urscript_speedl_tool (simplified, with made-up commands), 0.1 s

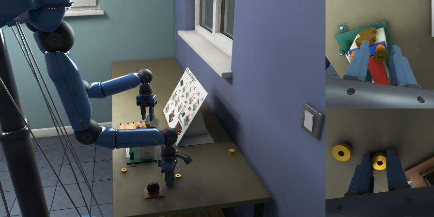R 4 852 1094, 1 100 0, -28 0 -96, 23. L -101 713 1445, 1 100 0, 95 -1 -31, 33. Base. Camera 868, -1 42 91, 100 3 0

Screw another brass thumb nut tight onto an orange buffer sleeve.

right: speedl(in_tool([0.000, 0.000, 0.000, 0.00, 0.00, 0.00]), a=5)
right: rq_move(208)
left: speedl(in_tool([0.197, -0.059, 0.037, 0.00, 0.01, -0.29]), a=5)
left: rq_move(69)
set_base([0.000, 0.000, 0.00])
